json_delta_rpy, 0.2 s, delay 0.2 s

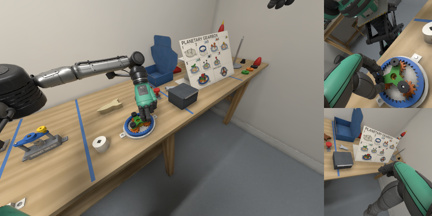R 520 -142 388, 0 1 -100, 99 16 1, 96, tips 15 -12 123, 21 106 124, 4 106 125, -13 107 122, -28 104 102. L 498 197 57, 0 1 -100, 84 54 0, 16, tips 15 -31 124, 24 -61 125, 6 -63 125, -10 -43 56, -22 -42 51. Base. Camera 205 23 384, 72 23 -66, 25 -97 -7

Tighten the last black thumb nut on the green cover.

{"left": {"position": {"x": 0.0, "y": 0.2, "z": -0.1}, "rotation": {"roll": 0.1, "pitch": -0.3, "yaw": 17.9}, "grip": 0.23, "thumb": {"thumb_x": -0.1, "thumb_y": 2.6, "thumb_z": 0.2}, "index": {"index_x": 0.4, "index_y": -2.4, "index_z": 0.1}, "middle": {"middle_x": 0.0, "middle_y": -2.5, "middle_z": 0.2}}}
